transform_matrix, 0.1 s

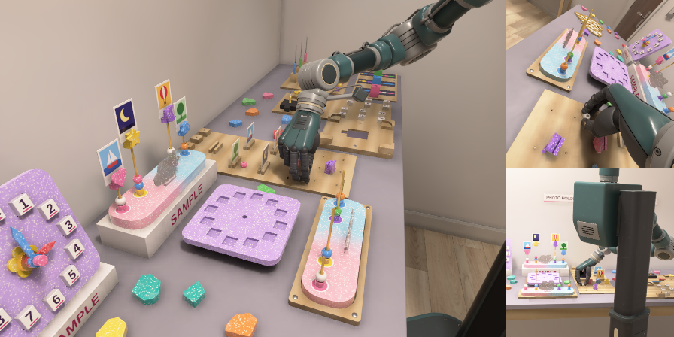R 401 -226 844, -5 6 -100, 70 72 0, 7, tips 15 35 124, 25 56 126, 6 57 125, -10 40 61, -21 39 55. Base. Camera 669 381 1255, -20 -83 -52, -97 23 1
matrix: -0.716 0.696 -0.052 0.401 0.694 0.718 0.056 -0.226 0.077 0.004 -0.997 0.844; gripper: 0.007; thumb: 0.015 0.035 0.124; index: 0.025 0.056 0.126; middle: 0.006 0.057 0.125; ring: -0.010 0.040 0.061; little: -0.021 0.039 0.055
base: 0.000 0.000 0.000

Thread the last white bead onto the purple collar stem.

matrix: -0.716 0.696 -0.052 0.401 0.694 0.718 0.056 -0.226 0.077 0.004 -0.997 0.845; gripper: 0.000; thumb: 0.016 0.044 0.121; index: 0.023 0.050 0.124; middle: 0.006 0.053 0.123; ring: -0.010 0.040 0.059; little: -0.021 0.039 0.053
